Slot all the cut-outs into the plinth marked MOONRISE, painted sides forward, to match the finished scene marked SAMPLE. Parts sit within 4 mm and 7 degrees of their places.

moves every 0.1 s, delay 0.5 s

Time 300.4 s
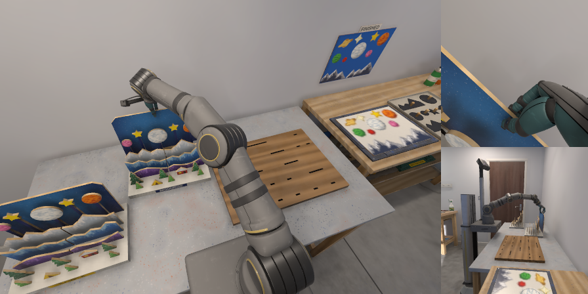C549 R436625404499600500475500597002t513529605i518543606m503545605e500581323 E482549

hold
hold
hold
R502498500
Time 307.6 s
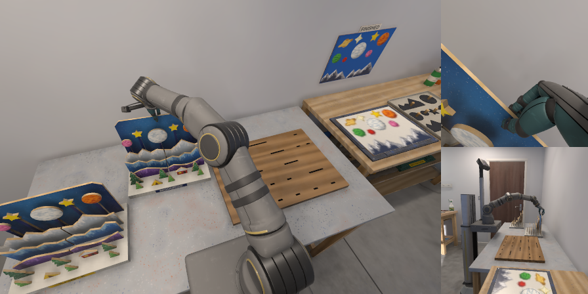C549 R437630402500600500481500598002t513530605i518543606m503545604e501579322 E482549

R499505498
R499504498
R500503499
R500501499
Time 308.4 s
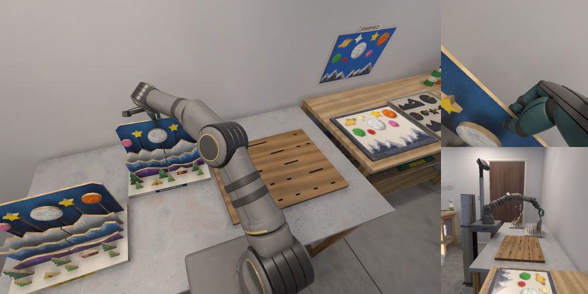C549 R436634401500600500481500598002t513530605i518543606m503545604e501579322 E482549

Rt501500500i500501500m500499500
Rt500499500m500501500
Rt500499500i500503501m500502500
Rt500499500i500504501m500503500
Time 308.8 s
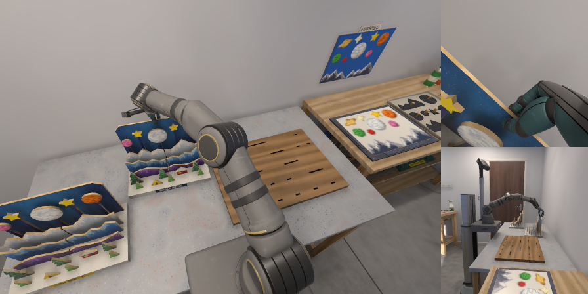C549 R436634401500600500481500598002t513530605i518543606m503545604e501579322 E482549

Rt500498500i500505501m500504500
Rt500495500i500513501m500507501
Rt500496500i500511500
Rt500499499i500509499
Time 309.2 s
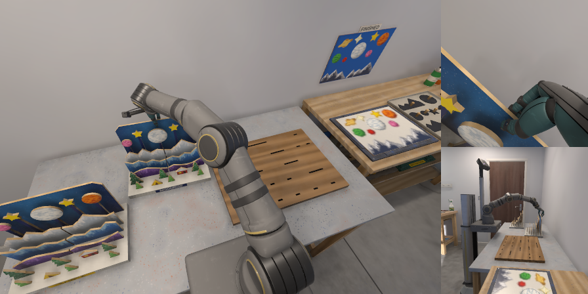C549 R436634401500600500481500598004t513527605i518543606m503545604e501579322 E482549

Rt500501500m500502500
Ri500501499
Rt500501500
hold
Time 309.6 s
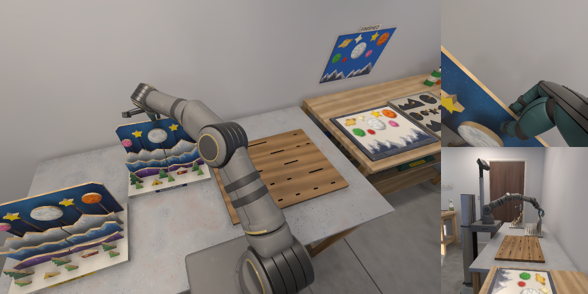C549 R436634401500600500481500598014t513524605i518549607m503551605e501579322 E482549

hold
hold
hold
hold
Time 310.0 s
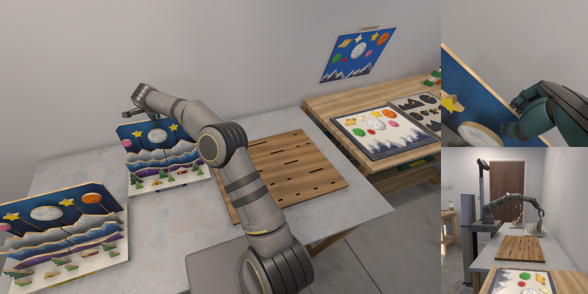C549 R436634401500600500481500598018t513524605i518555606m503554605e501579322 E482549

hold
hold
R501490500
R502481501
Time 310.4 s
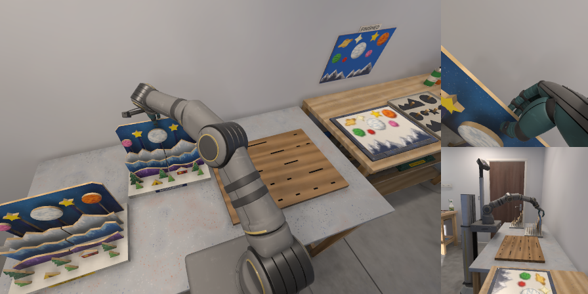C549 R436634401500600500481500598017t513525604i518554606m503554605e501579322 E482549

R504478501
R509480503
R520479506
R531476510500499500500
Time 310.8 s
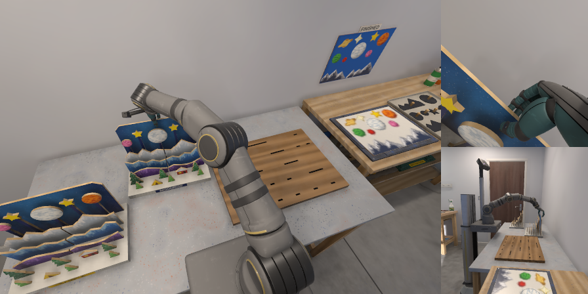C549 R436634401500600500481500598017t513525604i518554606m503554605e501579322 E482549

R541472512500498500500
R545471514500498500500
R548470515500497500500
R547471515500496500500
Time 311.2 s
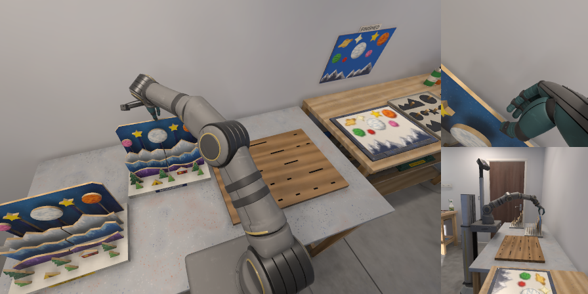C549 R438627402500600500481500598017t513525604i518554606m503554605e501578321 E482549

R547471516500496500500
R545473515
R537478513
R527485510
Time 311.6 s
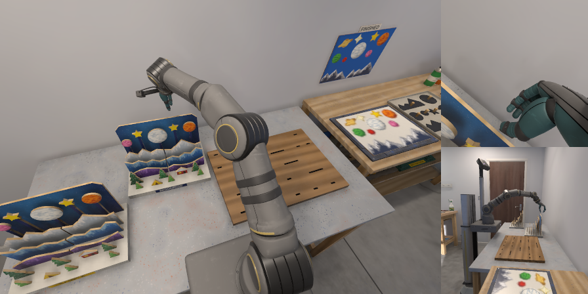C549 R453616406500600500479500598017t513525604i518554606m503554605e510572321 E482549

R515492506
hold
hold
hold
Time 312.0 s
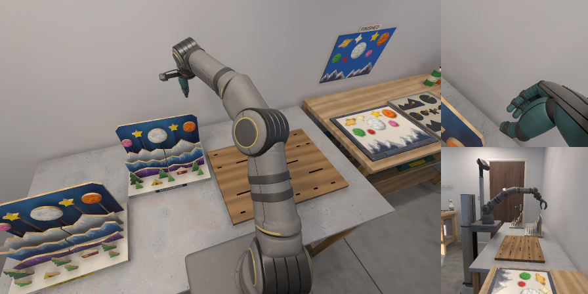C549 R470606412500600500475499597017t513525604i518554606m503554605e519569320 E482549

hold
hold
R500500500
hold
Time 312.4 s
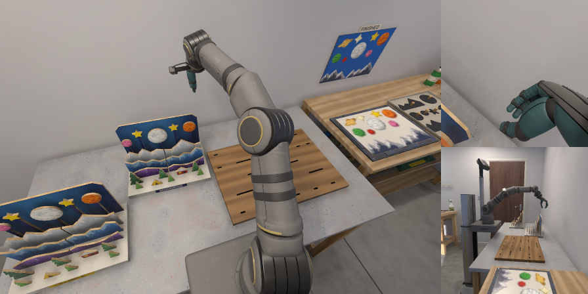C549 R475603414500600500475500597017t513525604i518554606m503554605e521569321 E482549

R500500500
R500500500
hold
hold
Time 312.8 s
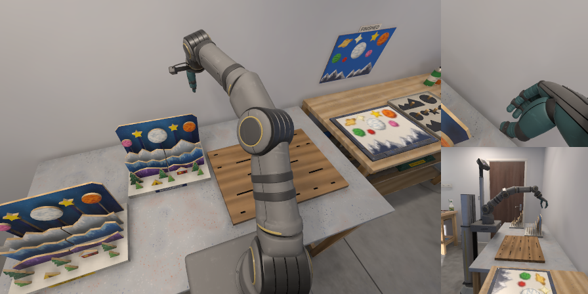C549 R475603414500600500475500597017t513525604i518554606m503554605e521569321 E482549

hold
hold
hold
hold
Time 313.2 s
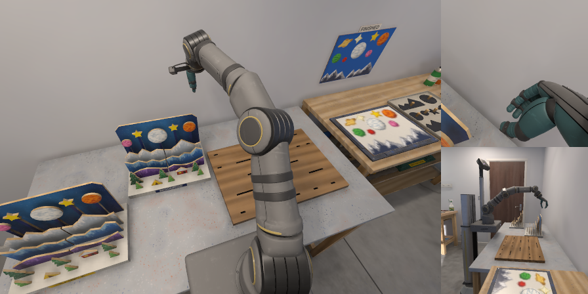C549 R475603414500600500475500597017t513525604i518554606m503554605e521569321 E482549

done
